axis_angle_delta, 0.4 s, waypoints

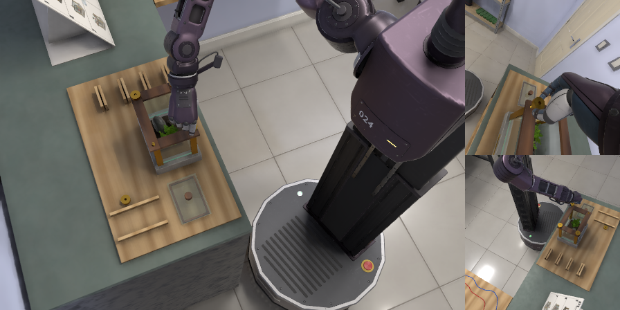R 300 -335 1052, 0 1 -100, 62 78 1, 11, tips 12 23 104, 13 56 105, 6 37 52, -9 35 47, -19 36 43. Base. Camera 590 125 2066, -28 -31 -91, -77 64 2

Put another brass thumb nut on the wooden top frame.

position: -0.3 -0.1 -0.5; rotation: -0.06 -0.01 -1.00 6.8; gripper: 0.0; thumb: 0.1 0.8 -0.2; index: 0.1 -0.8 -0.2; middle: 0.0 0.0 0.0; ring: 0.1 -0.1 0.1; little: 0.0 0.0 0.0
base: 0.0 0.0 0.0
